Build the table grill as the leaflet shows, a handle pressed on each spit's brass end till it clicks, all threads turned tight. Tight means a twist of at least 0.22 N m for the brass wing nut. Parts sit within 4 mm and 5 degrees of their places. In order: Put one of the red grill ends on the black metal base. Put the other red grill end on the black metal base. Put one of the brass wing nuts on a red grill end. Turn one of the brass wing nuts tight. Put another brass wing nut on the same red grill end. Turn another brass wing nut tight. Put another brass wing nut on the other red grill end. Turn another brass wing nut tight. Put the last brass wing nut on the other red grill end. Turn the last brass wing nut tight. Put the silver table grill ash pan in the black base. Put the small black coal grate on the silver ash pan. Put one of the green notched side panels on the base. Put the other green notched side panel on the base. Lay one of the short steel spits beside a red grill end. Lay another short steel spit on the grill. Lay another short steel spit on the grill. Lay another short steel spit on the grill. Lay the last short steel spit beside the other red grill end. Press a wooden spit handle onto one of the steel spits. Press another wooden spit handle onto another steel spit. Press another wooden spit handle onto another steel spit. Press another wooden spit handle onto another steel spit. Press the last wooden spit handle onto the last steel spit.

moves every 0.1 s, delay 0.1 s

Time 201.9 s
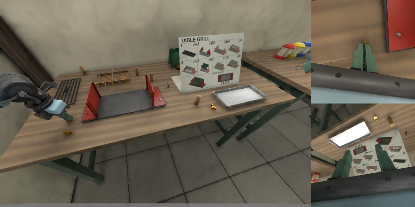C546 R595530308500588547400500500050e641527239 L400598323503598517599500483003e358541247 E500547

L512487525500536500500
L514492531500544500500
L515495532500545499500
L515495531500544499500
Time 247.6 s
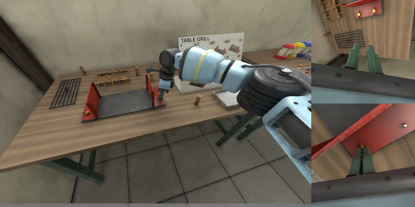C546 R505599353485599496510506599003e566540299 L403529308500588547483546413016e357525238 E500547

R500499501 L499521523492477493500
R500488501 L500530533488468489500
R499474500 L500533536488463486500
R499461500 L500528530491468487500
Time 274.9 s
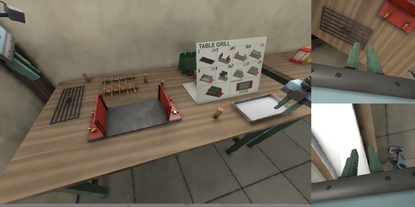C546 R641595326500600500527500404022e638536249 L403546326500597526550522416016e363524253 E500547

R504524501
R501519500
R500511500
hold
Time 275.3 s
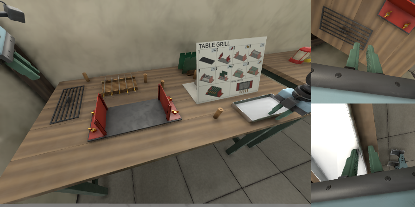C546 R642604327500600500527501404022e638538249 L403545326500597526550522416016e363524253 E500547

hold
R500499500500500500478
hold
R500500500
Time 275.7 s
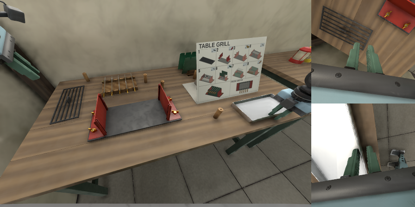C546 R642603327500600501527501404003e638538249 L403545326500597526550522416016e363524253 E500547

hold
hold
hold
R500487500
R496473500
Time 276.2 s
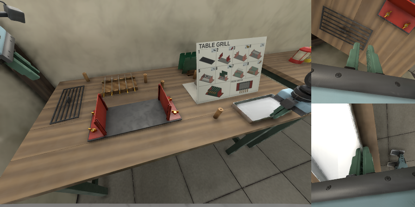C546 R642603326500600500527500404003e638538249 L403546326500597526550522416016e363524253 E500547

R480464499
R463463498
R452464498e499488499
R446466498e496485506
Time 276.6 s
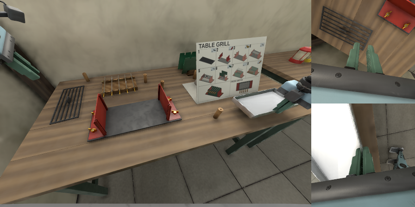C546 R632589326500600500526500404003e638534248 L403545326500597526550522416016e363524253 E500547

R444468497
R444469497500499500500
R442472497
R439476497e487485519
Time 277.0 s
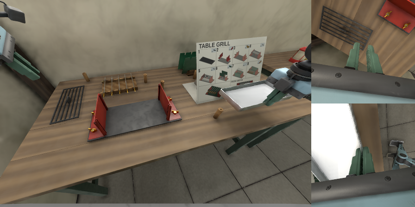C546 R611577325501600500527500404003e636530251 L403546326500597526550522416016e363524253 E500547

R438483497500500501500e484484522
R437489497e482487524
R437494497e479488526
R437497497500500500500e475488528
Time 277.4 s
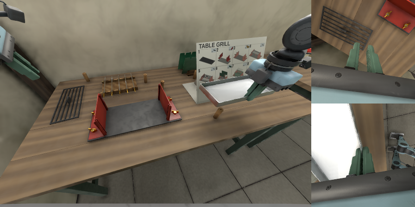C546 R581569323501600500527500404003e627522264 L403546326500597526550522416016e363524253 E500547

R437498497e472490529
R436499497e468489529
R437499497e464489529
R437499497e461490528
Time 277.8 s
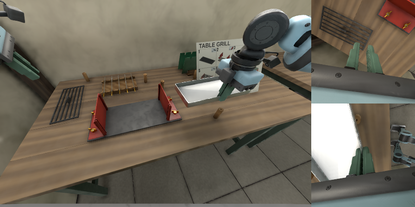C546 R553569322501600500527499404003e613517277 L403545326500597526550522416016e363524253 E500547

R437499497e456490527
R437499497e455492524
R437498497e451493522
R437498497e448494519
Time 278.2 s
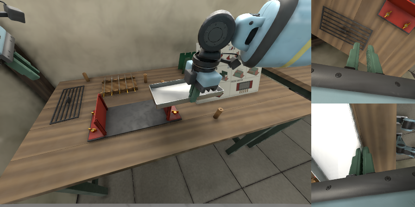C546 R526569320501600500527499404003e593514288 L403546326500597526550522416016e363524253 E500547

R439498498e447494515
R445499498501500500500
R457499498
R471499498
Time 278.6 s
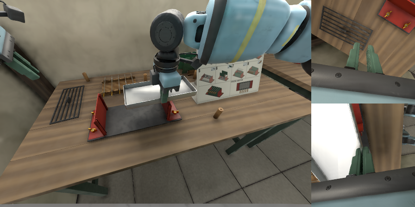C546 R501569319501600500527499404003e572513293 L403545326500597526550522416016e363524253 E500547

R486499500
hold
hold
hold
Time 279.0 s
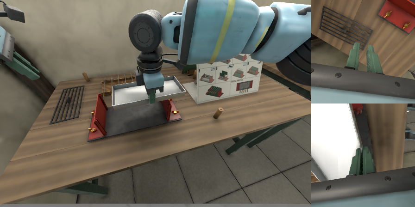C546 R495569319501600500527500404003e568513294 L403545326500597526550522416016e363524253 E500547

R491498498501500499500
R480497496502500498500
R471497494502500497500e467493498
R468497493502500497500e463494497
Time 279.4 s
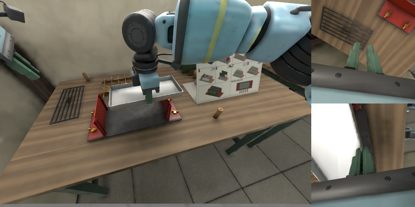C546 R490569318503600501526500404003e560512293 L403545326500597526550522416016e363524253 E500547

R473497494502500497500e467497497
R481498496e478498497
R491502498501500499500
R497507500
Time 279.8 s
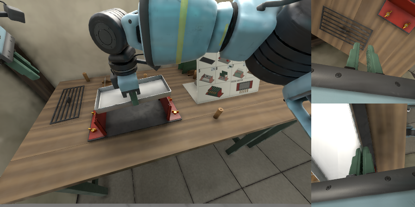C546 R479568315507600502526500404003e550511292 L403546326500597526550522416016e363524253 E500547

R500512500
R499514500
R495509499
R490503497
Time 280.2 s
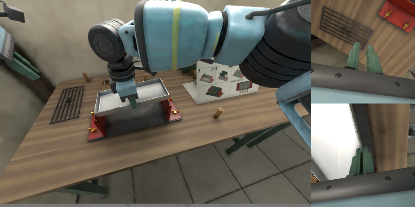C546 R479574315508600502526500404003e549514293 L403545326500597526550522416016e363524253 E500547

R492499497
hold
hold
R496499499
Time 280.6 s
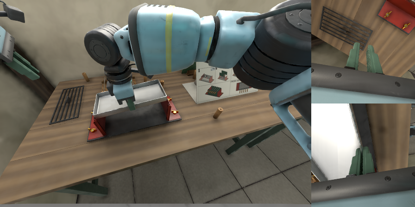C546 R477574315509600502526500404003e547514293 L403545326500597526550522416016e363524253 E500547

hold
R500499500
R503500501
R504508501500500502500
R503519501500500502500e507509504
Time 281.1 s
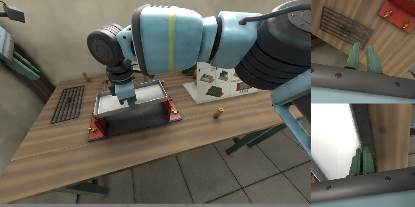C546 R478576315507600502526500404003e549516294 L403545326500597526550522416016e363524253 E500547

R502529501500500503500e505512505
R501533501500500503500e507515505
R501534500500500503500e507517505
R501533500500500503500e505518505
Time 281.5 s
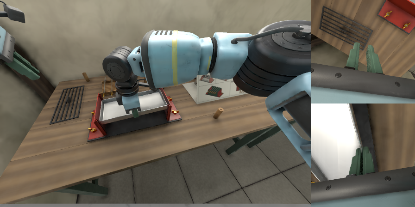C546 R479590315503600501527500404003e552522296 L403545326500597526550522416016e363524253 E500547

R500527500500500503500e505516504
R500518500e503509502
R500509500
hold
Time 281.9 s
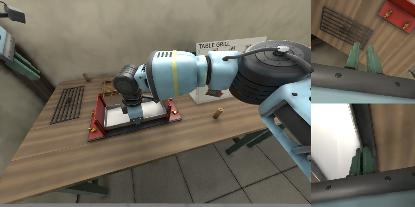C546 R479599315500600500527500404003e552528297 L403546326500597526550522416016e363524253 E500547

hold
hold
R500500500500500501500
R500502499
R500503499501500501500
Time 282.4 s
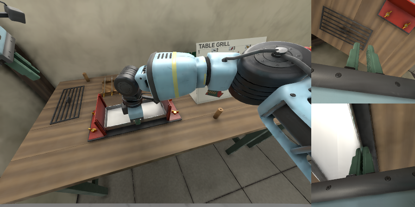C546 R479600315500600499527500404003e553528297 L403546326500597526550522416016e363524253 E500547

R500503500500500501513
hold
hold
hold
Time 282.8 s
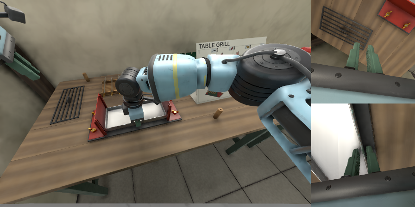C546 R479601315499600499527500404016e553529298 L403546326500597526550522416016e363524253 E500547

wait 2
R501487500 L495508506499492500510
R503472500 L488518512497482500500
R512463499502502500500e516476496 L482528518495473499500
R524461498503504501500e529473495 L479534523494467498500
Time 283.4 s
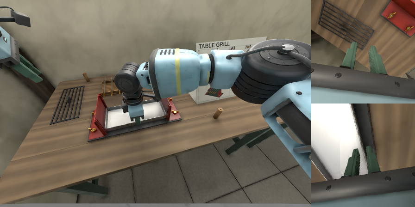C546 R480593315499600500526500404016e557523297 L399551330496597522564519426026e365526256 E500547

R537461498504506503500e542473493 L477538525494463498500
R546462497504507503500e553475489 L476539526494462497500
R551465496505508503500e556477484 L476540527495461496500
R552467496505508503500e556481480 L477539527496461495500
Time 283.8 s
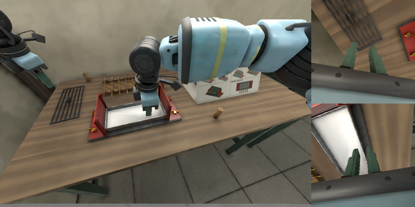C546 R497576314495600507517508402016e578512292 L389567341492599509595510470026e370529265 E500547

R554473496505508503500e557488477 L479537525497463495500
R557479496505509502500e557493473 L481533523498467495500
R560487497506509502500e558499469 L486525518499475496500
R561493496506508502500e556506466 L491517513500483497500
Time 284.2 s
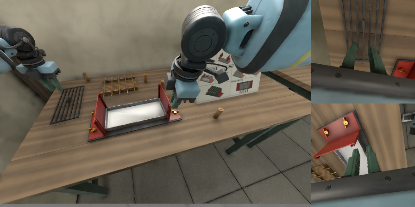C546 R521565312492598517504517402016e603508280 L380583351498600500598502521026e377534275 E500547

R561497496506508502500e554511463 L496508507501491499500
R561497496506508501500e551520462
R561492496506508501500e547526460 L499499500500500500500
R559486496506509501500
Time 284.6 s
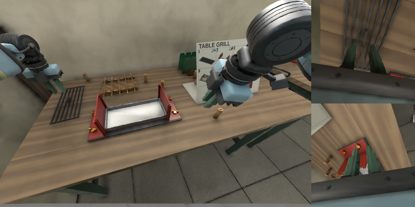C546 R548563311492596527491526404016e626517263 L379586354500600500595500532026e379535276 E500547

R555475497506509501500e533520459
R552467498506508501500e524515463 L500500500
R549461498506508500500e517510469
R545458498506508500500e512508476
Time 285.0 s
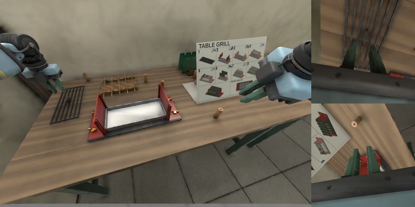C546 R572551310494593537478535409016e637524246 L379586354500600500595500532026e379535276 E500547

R543458498506508500500e509504479
R540462499505507500500e506502484
R531469499504506500500e504504491
R520480499503504500500
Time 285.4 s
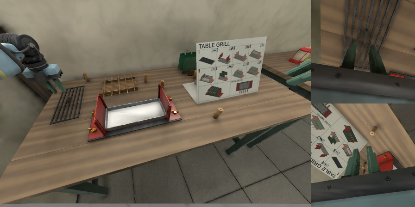C546 R590534309498589545468542415016e640526239 L379586354500600500595500532026e379535276 E500547

R510490500
R504496500501501499500 L500500500
R500500500
hold
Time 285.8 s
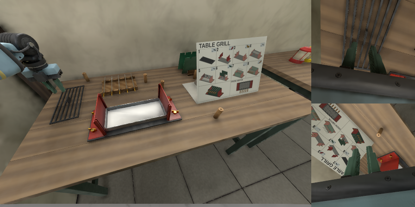C546 R594529308500588547466544417016e640525239 L379585354500600500595500532026e379535276 E500547

hold
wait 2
R499501501
hold
hold
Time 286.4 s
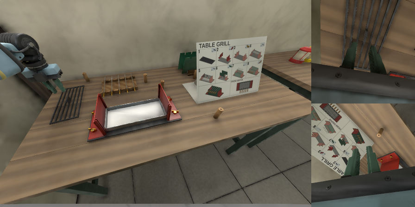C546 R593530309500588547466544417016e640525239 L379586354500600500595500532026e379535276 E500547

hold
L502511501500500500497
L503523502500499500500
L503529503
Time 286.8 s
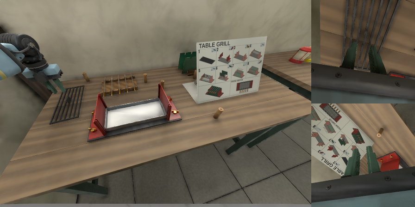C546 R593530309500588547466544417016e640525239 L379589354500600500595500532023e379537277 E500547

L502528502500499500500
L501525501
L500520500
L500511500
